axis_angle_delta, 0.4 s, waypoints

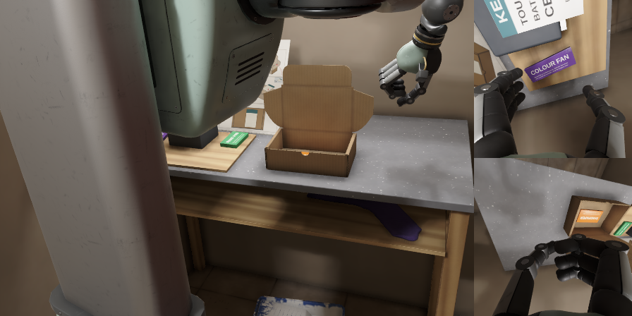R 632 -160 201, 13 31 -94, -43 87 23, 0, tips 0 -1 145, 23 11 109, 0 11 108, -23 11 108. L 528 574 114, -4 5 -100, -99 17 5, 99, tips 0 60 146, 23 -56 147, 0 -57 147, -23 -56 147. Base. Camera -403 -446 594, 71 54 -45, 56 -82 -9

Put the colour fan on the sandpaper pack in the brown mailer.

right position: 0.0 0.0 0.0; thumb: 0.0 0.0 0.0; index: 0.0 0.0 0.0; middle: 0.0 0.0 0.0; ring: 0.0 0.0 0.0
left position: 0.0 0.7 -0.3; rotation: -0.06 -0.01 -1.00 17.7; gripper: 8.1; thumb: 0.0 -0.9 0.0; index: 0.0 0.4 0.0; middle: 0.0 0.5 0.0; ring: 0.0 0.5 0.0
base: 0.0 0.0 0.0
